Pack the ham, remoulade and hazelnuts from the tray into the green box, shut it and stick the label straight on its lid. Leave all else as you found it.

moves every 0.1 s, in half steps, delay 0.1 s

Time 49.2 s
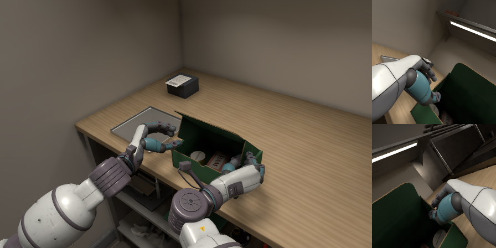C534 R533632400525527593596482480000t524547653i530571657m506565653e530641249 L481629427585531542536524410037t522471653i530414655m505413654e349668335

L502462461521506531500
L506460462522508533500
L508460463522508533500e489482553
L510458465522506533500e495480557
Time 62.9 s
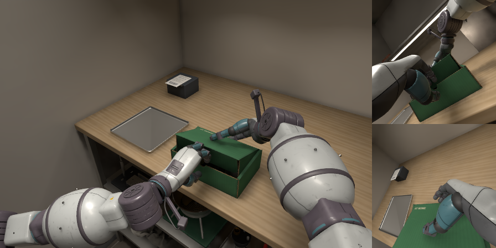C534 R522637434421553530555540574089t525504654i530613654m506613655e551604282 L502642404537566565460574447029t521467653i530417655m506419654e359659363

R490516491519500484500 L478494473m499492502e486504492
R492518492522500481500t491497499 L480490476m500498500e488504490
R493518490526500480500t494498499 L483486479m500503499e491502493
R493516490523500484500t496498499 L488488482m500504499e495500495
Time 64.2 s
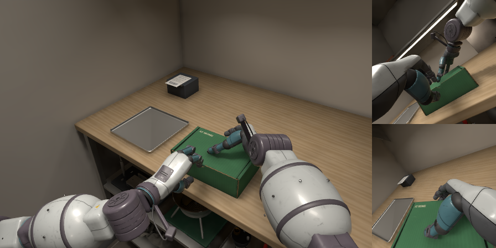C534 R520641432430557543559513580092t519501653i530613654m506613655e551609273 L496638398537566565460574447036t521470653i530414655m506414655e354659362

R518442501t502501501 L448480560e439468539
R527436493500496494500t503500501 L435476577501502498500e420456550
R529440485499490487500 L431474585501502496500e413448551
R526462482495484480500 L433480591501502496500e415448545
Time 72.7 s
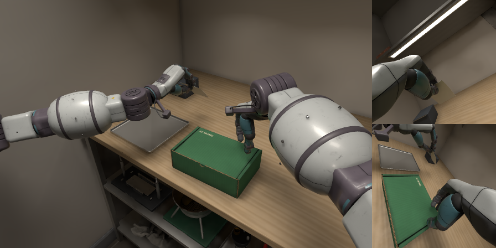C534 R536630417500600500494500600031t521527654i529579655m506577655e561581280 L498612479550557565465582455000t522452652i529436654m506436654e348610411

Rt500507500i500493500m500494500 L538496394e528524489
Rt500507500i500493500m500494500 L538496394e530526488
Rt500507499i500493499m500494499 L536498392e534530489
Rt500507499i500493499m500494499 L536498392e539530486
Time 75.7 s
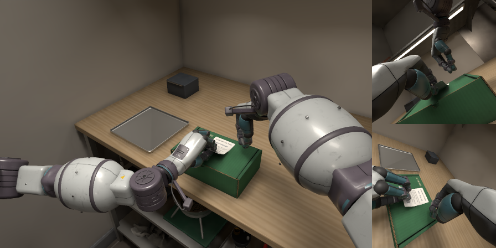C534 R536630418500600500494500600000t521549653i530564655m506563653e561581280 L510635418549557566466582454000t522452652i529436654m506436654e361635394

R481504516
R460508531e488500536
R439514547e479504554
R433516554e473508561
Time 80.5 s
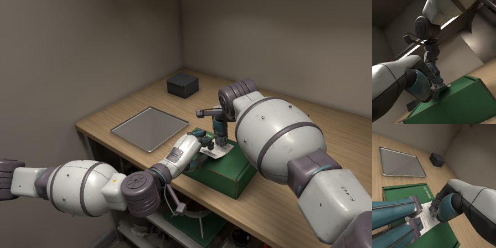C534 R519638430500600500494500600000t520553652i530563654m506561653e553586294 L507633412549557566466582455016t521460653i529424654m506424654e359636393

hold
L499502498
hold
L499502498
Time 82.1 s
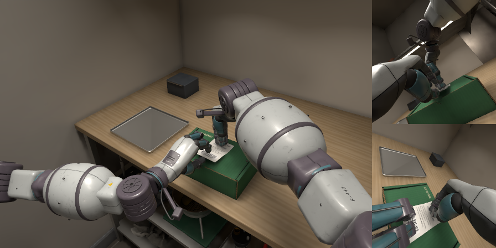C534 R519638430500600500494500600000t520553652i530563654m506561653e553586294 L505633409549557566466582455016t521460653i529424654m506424654e357637392

R479512494 L484494489t500507500i500492500m500492500
R465514484 L466484480t500510500i500490500m500490500e476494504
R460514472 L450476478t500511500i500489500m500489500e463488506
R461514462 L439464489t500511500i500489500m500489500e449480511
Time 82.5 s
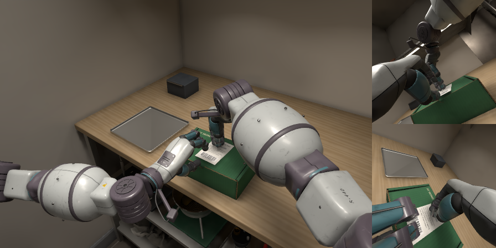C534 R514638428500600501494499600000t520553652i529563654m506561653e554587293 L499630406549557566466582455037t521471653i529413654m506413654e353636393

R464514457 L434462505t500511500i500489500m500489500e442474513
R467512455 L447466512t500508500i500492500m500492500e451474513
R473512455 L466480511t500505500e467480507
R490512456 L486488506
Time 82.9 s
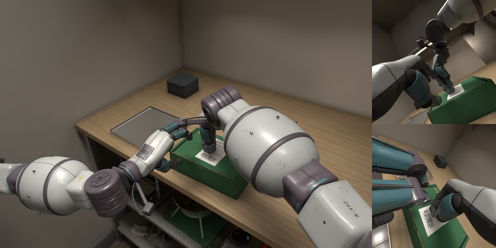C534 R507639419500600501494499600000t520553652i529563654m506561653e556588288 L487623407549557566466582455059t521482653i530402654m506402654e342631395

R511512460
R529510479
R539510502 L502502501
R541510526t504516494i500488495m500497499e499490512
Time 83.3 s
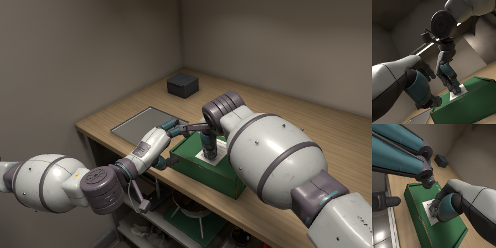C534 R511639416500600501494499600000t520553652i530563654m506561653e557588283 L487623407549557566466582455060t521482653i530402654m506402654e342631395

R539510538498502499500t503508496i500493497m500500499
R538510542
R534510541t504518493i498488495m500496498
R532510536t504523491i499486494m500495498
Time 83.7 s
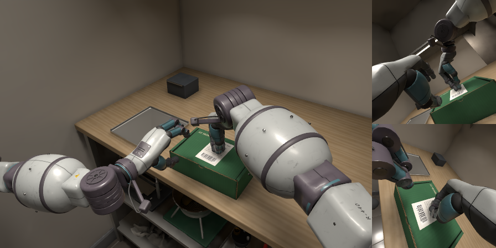C534 R518639424500600500495500600000t520552651i530562654m506561652e556586288 L487623407549557566466582455060t521482653i530402654m506402654e342631395

R525512528t505524491i499485493m501495498
R516512517t505523491
Ri496487494
Ri495488494
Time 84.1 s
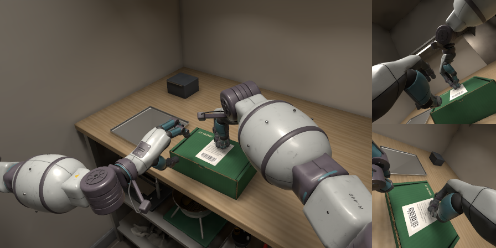C534 R520639427500600500495500600000t521553652i533560653m506561653e555586291 L487623407549557566466582455060t521482653i530402654m506402654e342631395

Rm500495497
Ri497486493
R506508500t504519492i498489495m500497498
R506498500t503503498i500503500m500508501
R508476500t502485501i500513501m500514501
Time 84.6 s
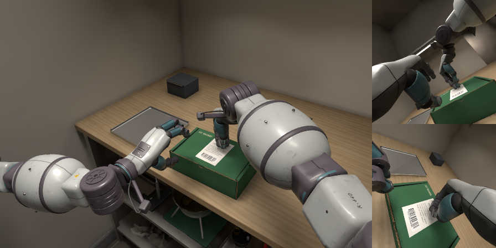C534 R520638427500600500495500600000t519553652i530562654m506562653e555586291 L487623407549557566466582455060t521482653i530402654m506402654e342631395

R506448500t502481502i500517501m500519502e508468500
R513424491t502482502i500516500m500515501
R522420479
R530434475t500496500i500504500
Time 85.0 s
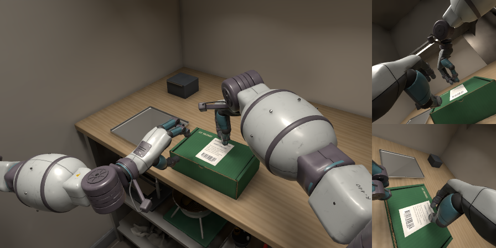C534 R523628426500600500495500600026t521535653i530581654m506582654e557579289 L487623407549557566466582455060t521482653i530402654m506402654e342630395

R526452482
R518474488
R507490496
hold
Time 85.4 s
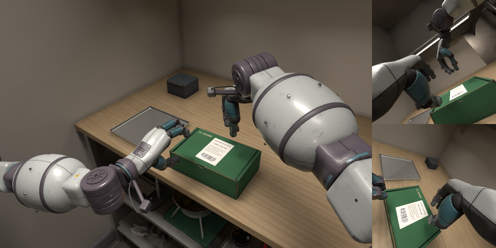C534 R527619423500600500495500600030t521533653i530583655m506583654e559576287 L487623407549557566466582455060t521482653i530402654m506402654e342630395

hold
hold
hold
hold
hold
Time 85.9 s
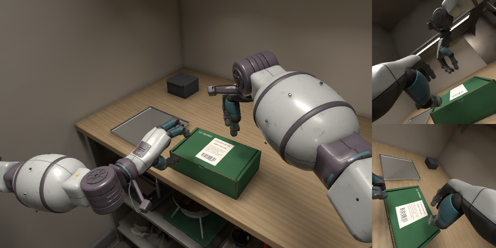C534 R527619423500600500495500600030t521533653i530583655m506583654e559576287 L487623407549557566466582455060t521482653i530402654m506402654e342630395

R500504500
hold
R500502500
hold
hold
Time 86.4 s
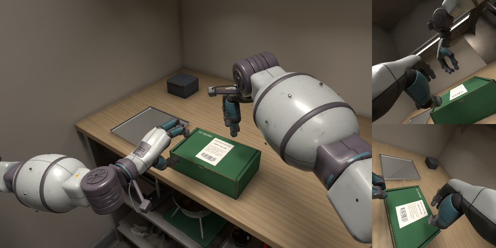C534 R527619423500600500495500600030t521533653i530583655m506583654e559576287 L487623407549557566466582455060t521482653i530402654m506402654e342630395

hold
hold
hold
hold
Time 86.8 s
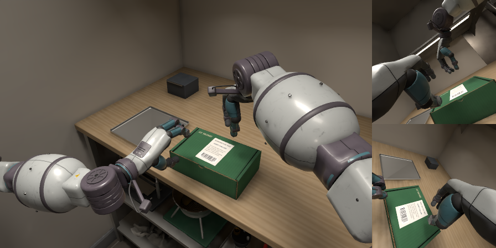C534 R527619423500600500495500600030t521533653i530583655m506583654e559576287 L487623407549557566466582454060t521482653i530402654m506402654e342630395

hold
hold
hold
hold
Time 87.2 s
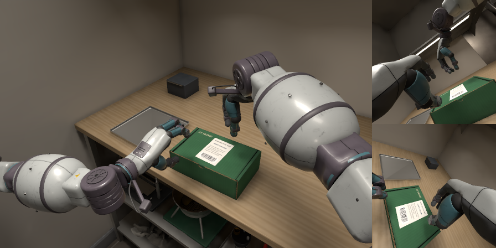C534 R527619423500600500495500600030t521533653i530583655m506583654e559576287 L487623407549557566466582454060t521482653i530402654m506402654e342630395

done
